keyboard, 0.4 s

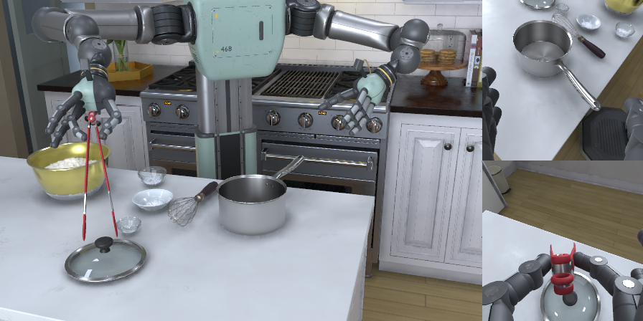R -313 340 1061, 13 54 -83, -99 -1 -16, 19, tips 0 -19 145, 23 81 143, 0 17 147, -23 81 143. L 242 404 1372, -79 57 -22, -32 -7 95, 126, tips 0 76 145, 23 -74 147, 0 -74 147, -23 -74 147. Camera 643, -1 36 93, 100 2 0

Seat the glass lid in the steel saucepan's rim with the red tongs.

R> a2 f16 s2 x14 thumb 0 -1 0 index 0 7 -4 middle 0 3 1 ring 0 7 -4
